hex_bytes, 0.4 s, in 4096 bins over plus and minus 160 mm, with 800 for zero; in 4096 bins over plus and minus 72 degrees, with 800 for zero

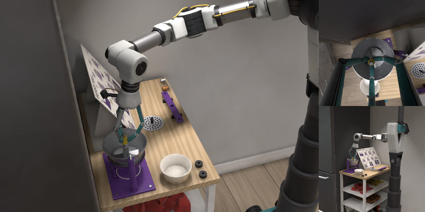R -160 936 1012, -18 98 -11, 47 18 86, 16, tips 0 -14 199, 12 7 199, -13 8 199. Base. Camera 1109, -2 62 79, 100 4 0

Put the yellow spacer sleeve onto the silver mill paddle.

7F3811876800800800FEA800800800800800800800800800800800800
